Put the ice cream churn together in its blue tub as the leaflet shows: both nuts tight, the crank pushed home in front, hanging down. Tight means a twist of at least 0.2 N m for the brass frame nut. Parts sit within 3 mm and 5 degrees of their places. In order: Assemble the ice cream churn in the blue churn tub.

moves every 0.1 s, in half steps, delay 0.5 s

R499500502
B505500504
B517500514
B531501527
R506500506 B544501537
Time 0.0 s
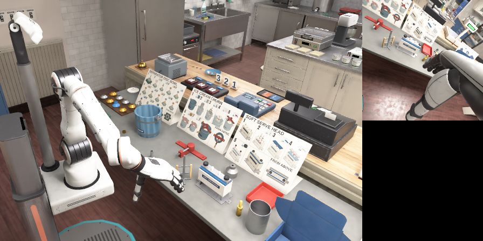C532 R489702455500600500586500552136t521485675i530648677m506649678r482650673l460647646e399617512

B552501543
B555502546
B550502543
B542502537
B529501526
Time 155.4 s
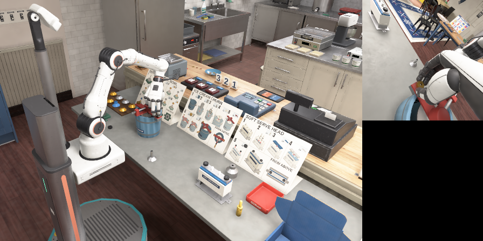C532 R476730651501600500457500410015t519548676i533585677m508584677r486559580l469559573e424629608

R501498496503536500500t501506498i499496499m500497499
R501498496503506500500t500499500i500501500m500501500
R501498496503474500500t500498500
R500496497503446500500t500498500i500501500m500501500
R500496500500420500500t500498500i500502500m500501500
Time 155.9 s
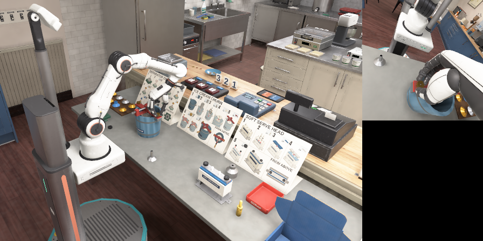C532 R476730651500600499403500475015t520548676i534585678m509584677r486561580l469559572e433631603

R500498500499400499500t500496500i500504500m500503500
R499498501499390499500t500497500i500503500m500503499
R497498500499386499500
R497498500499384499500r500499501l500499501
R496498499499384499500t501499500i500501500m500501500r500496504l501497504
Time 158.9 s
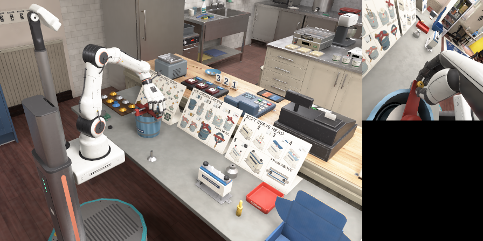C532 R476730650501600501543500410014t520548676i534584677m508582677r486558583l470558575e409621597

R504498496501612501500
R505498494503606503500t505523493i497488496
R503498494504588501500
R503498494503566500500t504517495i498491497m500493497
R501498496503534500500t501506498i500497499m500498499
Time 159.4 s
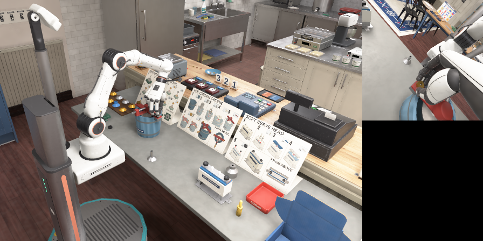C532 R476730651501600499439500421014t520548675i534585677m508583677r486560580l469559573e427631609

R501498496503506500500t500499500i501500500m500501500
R501496496503474500500i500501500m500501500
R500494497503446500500t500498500i500501500m500501500
R500496497501420499500t500498500i500502500m500502500
R499498499500400500500t500495500i500504500m500505500r500499502l500499502
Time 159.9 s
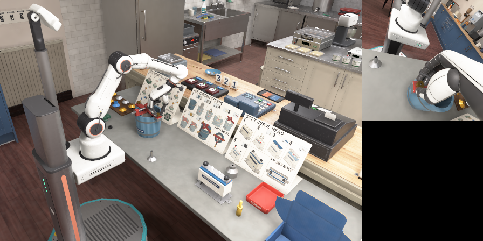C532 R477730651500600499402500480016t520548676i534586678m508584677r485561579l469559572e433631603

R497498500497390500500t501496500m501506500l500499504
R497498500499384499500t501497500i499503500r500498508l500498504
R497498500499384499500m501502500r500498506l501498508
R497498500497384497500r500499504
R497498500499384499500t501499501r500500503l501499506
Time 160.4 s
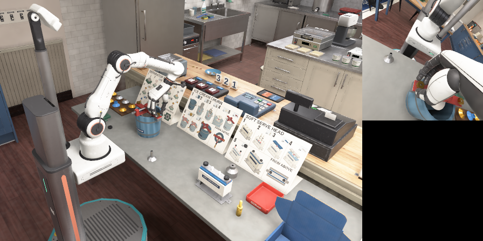C532 R477729650500600501429501430023t520544676i535589678m508588678r485560580l469559573e429631607

R497496497499386499500r500500503
R497496497500386497500r500500503
R496498496501388499500r500500503l501500501
R496498496501390499500r500500503
R498498496501402499500t500504500i500497500m500498500r500499503
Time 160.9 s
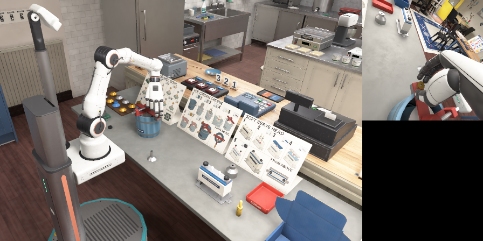C532 R476730651499600500531501405030t521541676i534592678m509593678r486558588l469556582e412623600

R497500497503422500500t500506500i500495500m500495500
R497500497503440500500t500506500i500495500
R499498499503468497500t500501500i500495500m500495500
R500498497i500496500m500495500
Rt500510497i499497499m500497499r500500499l500500499
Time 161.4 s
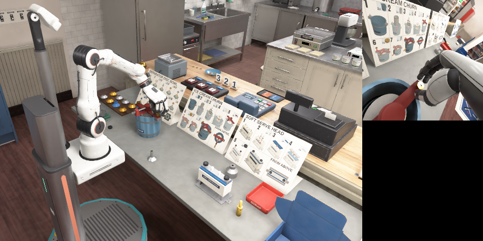C532 R476730650499600499598500479029t522542677i534592678m509592678r486557593l470556585e396616575

Rt501520494i499493497m500494497r500500496l501500496
R500500500501504501500t502522493i499492496m500494496
R501500499501524501500t502523493i498491497m500493497r500500496l501501496
R503498500500550500500t502526491i498488496m499491496r500500496l501501496
R503498500500576500500t503530489i497487496m499489495r500501496
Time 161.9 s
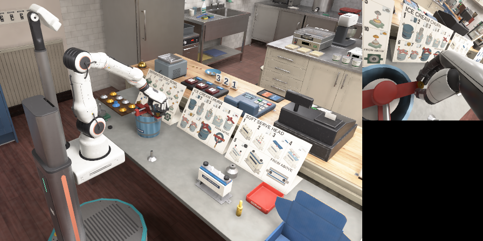C532 R476730650500600500600500507019t522545677i534585678m509585678r486557594l470556584e392617568

R504498501500594500500r500501496l500501497
R504498501497606500500t504528490m500490496r500501496l500501497
R504498501497612500500t504527490i498489496m500491496r500501496l500501497
R506500500499616501500
R504500498500616503500t504525491m500492496r499501497l500501497
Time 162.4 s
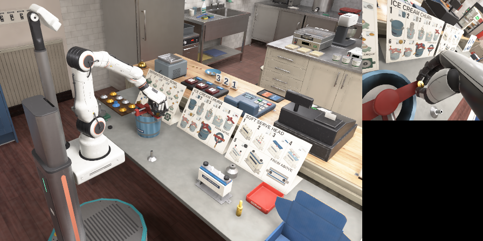C532 R476730650500600501593500463015t521548676i533585677m508584676r486557586l470557578e397616576

R504500498500618503500i498490496r499502498
R504500498499616501500t504524492l500501498
R506500497499616501500r500502499
R504498496501614501500t505525491i498488496m499490496r500502499
R504498496501614501500t505526490m499489495
